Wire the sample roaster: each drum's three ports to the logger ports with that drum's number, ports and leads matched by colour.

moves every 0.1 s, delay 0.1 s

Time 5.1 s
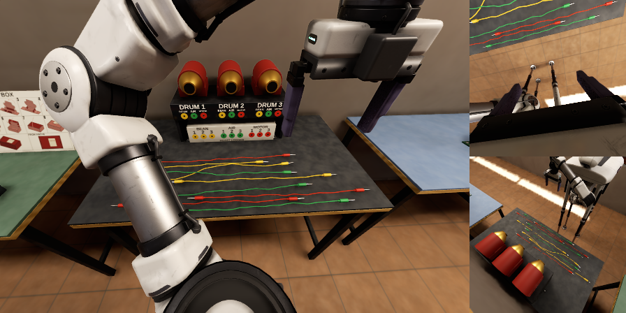C544 R536538303502600499600498508110e457525304 E496544

R510505489489497492500e493505499
R513504487486496490500e492507499
R516502484483495489500e490508499
R518499482481494487500e489509499
R519495481478492486500e487511499
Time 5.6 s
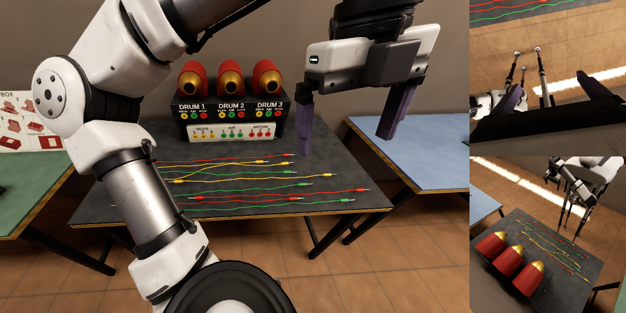C544 R542540297518596479598485515110e453528303 E496544

R521489481475489484500e485513498
R523482483472487483500e484514497
R523475488469485483500e483515496
R523468494465483483500e482516496
R521461503462481483500e481518495
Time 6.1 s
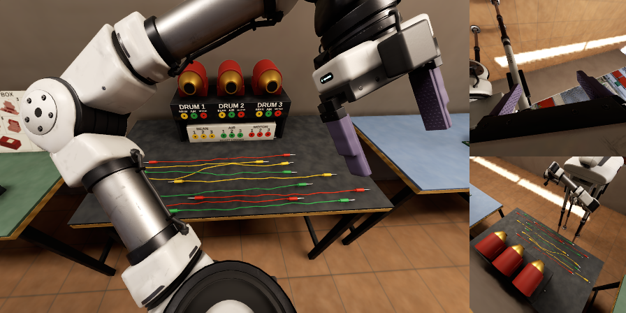C544 R553533288549569447586472543110e445534302 E496544

R518455515460478483500e480519493
R514451530457476483500e479520491
R508452545454475484500e479521490
R501457560451474486500e479522489
R492465574449474487500e479523488
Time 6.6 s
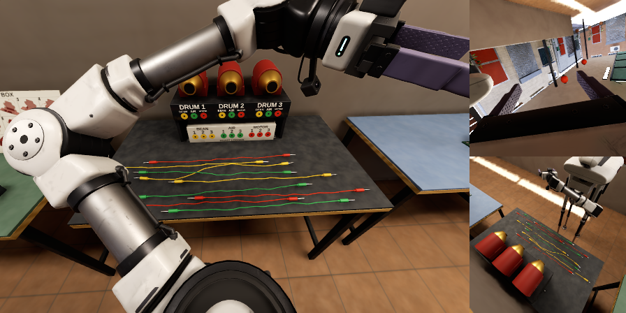C544 R561511299584506446554499584110e436543298 E496544

R483478586447473488500e479524486
R474495595445474489500e480525485
R466515598443474491500e480525483
R457536596442475492500e480526481
R445554590442475492500e479525475
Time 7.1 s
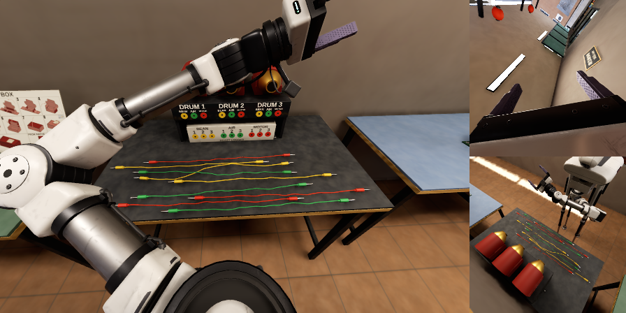C544 R551503343592462509523571567110e426554290 E496544

R433568579443475492500e479523469
R432574563446477493500e482525472
R453563547451482491500e492525493
R491546532457491491500e506523522
R519531524462497491500e517523543
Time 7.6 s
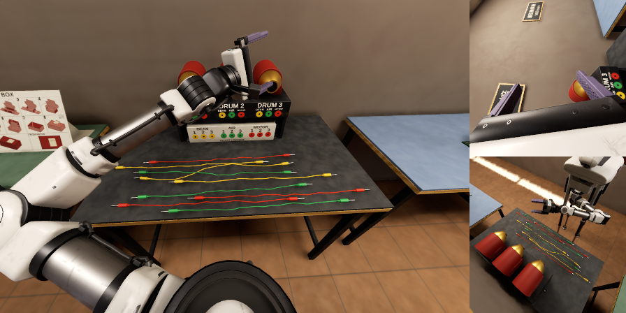C544 R522535380571490570526596487110e417567279 E496544

R532527515465501492500e524522549
R534530507466502494500e527520546
R532538502466503499500e526519540
R526551499467503505500e524514533
R518562495469503510500e520509525
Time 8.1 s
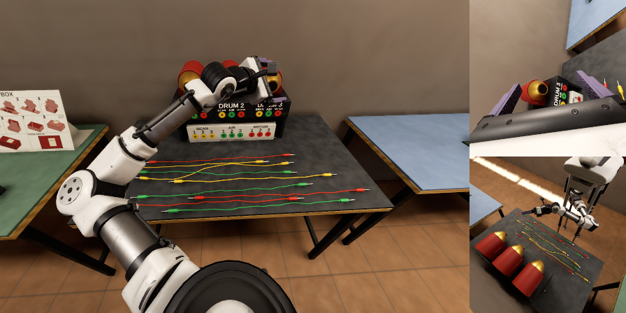C544 R535552387572526564536565433110e428578302 E496544

R510566491472503513500e516507518
R506560487474504515500e515502516
R504553483476504515500e515501515
R502546481479505513500e515503514
R500539481482505512500e512504511
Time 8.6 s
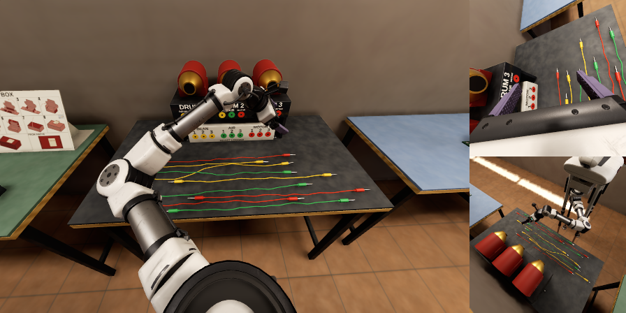C544 R541583382565567536521530407110e437582312 E496544

R499532482484505511500e510503509
R499525483486504509500e511503509
R498520486489504507500
R498515489492503506500
R498510492494502505500
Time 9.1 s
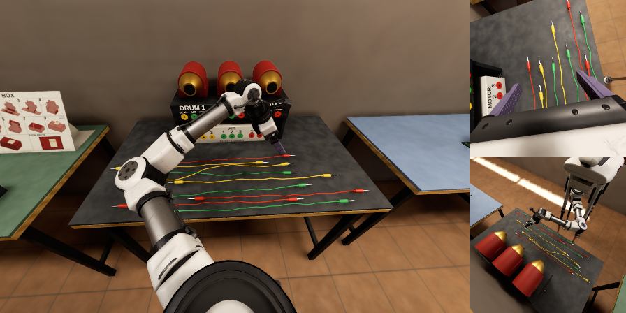C544 R541600373554584510511505401110e443585317 E496544

R499505495
R500502498
hold
hold
R504507508499500500460
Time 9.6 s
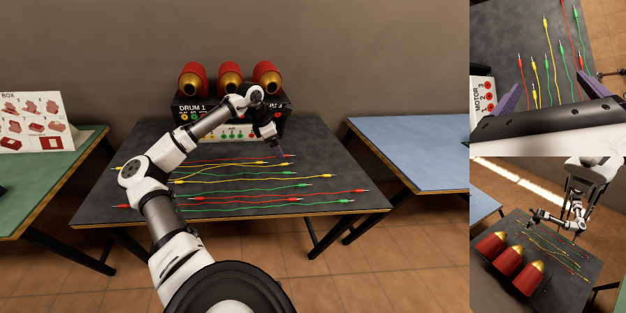C544 R541603371550587505509500400110e444584317 E496544

R508515518499500500460
R513524528500501500460
R516529535
R518533538500500500460e527510516
R518535539500499500460e529508516
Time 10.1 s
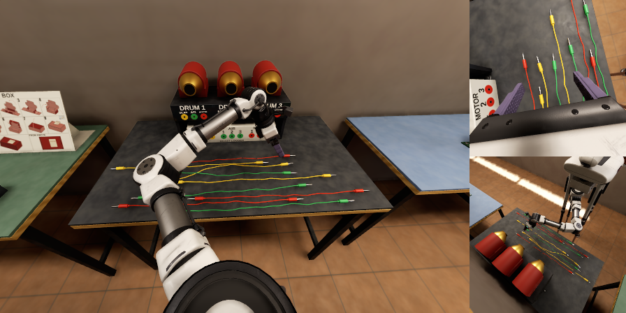C544 R545612381550587503507500400090e451588322 E496544

R518535537501499500460e530510515
R518534534501500500465e530510513
R516530526
R513524517
R508515508
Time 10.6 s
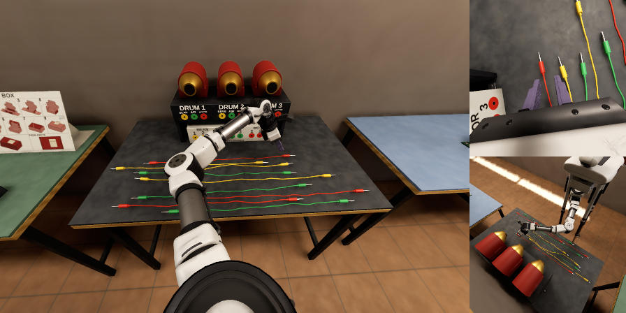C544 R554629399550587503507499400026e466593330 E496544

R504506503
hold
R500500500
hold
hold
R506508500
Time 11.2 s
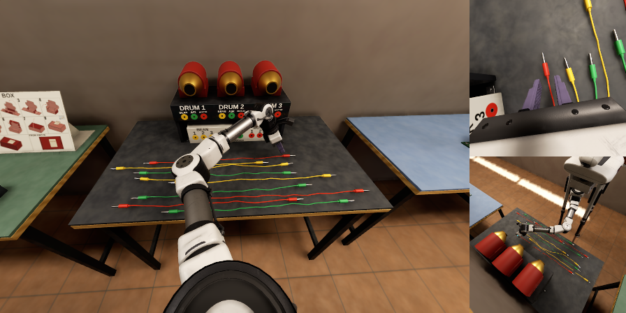C544 R556633401550587504508500400026e469595331 E496544

R513516501500499500500
R516522501
R514521502
R512518501
R509514501e507502502
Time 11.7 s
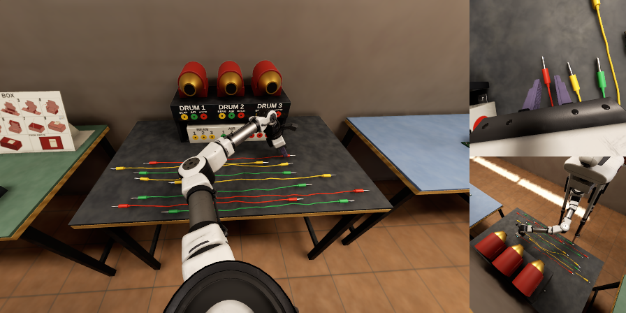C544 R562641401550587504508500400026e473599331 E496544

R506509501e504500501
R502504501
hold
hold
R500501500500500500474
hold
